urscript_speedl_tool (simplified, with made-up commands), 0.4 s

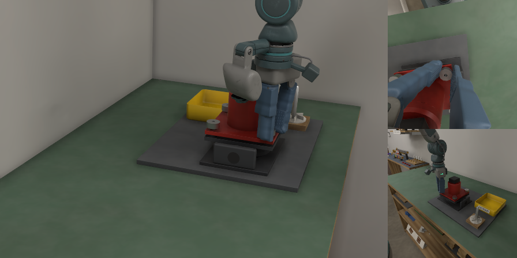R 155 400 1032, 0 100 0, -70 0 -72, 24. Camera 488, 1 36 93, 100 -4 0

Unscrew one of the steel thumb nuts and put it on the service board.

speedl(in_tool([0.016, -0.006, 0.001, -0.01, 0.00, -1.21]), a=5)
rq_move(159)
